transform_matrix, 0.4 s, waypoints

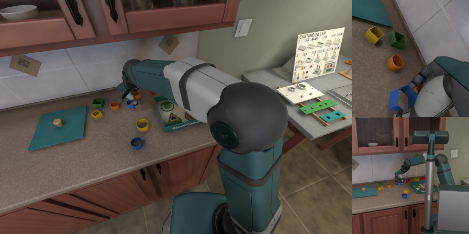R 467 436 974, 10 -7 -99, 57 82 0, 28, tips 15 16 124, 15 74 125, 7 44 71. Base. Head 6 50. Camera 17 181 1426, 64 7 -76, 11 -99 0
matrix: -0.813 0.575 0.096 0.467 0.571 0.818 -0.065 0.436 -0.116 0.002 -0.993 0.974; gripper: 0.028; thumb: 0.015 0.016 0.124; index: 0.015 0.074 0.125; middle: 0.007 0.044 0.071
base: 0.000 0.000 0.000
head: 0.106 0.867

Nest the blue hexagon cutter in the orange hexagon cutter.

matrix: -0.618 0.786 0.030 0.463 0.785 0.618 -0.044 0.286 -0.054 -0.003 -0.999 0.990; gripper: 0.024; thumb: 0.015 0.018 0.124; index: 0.015 0.071 0.126
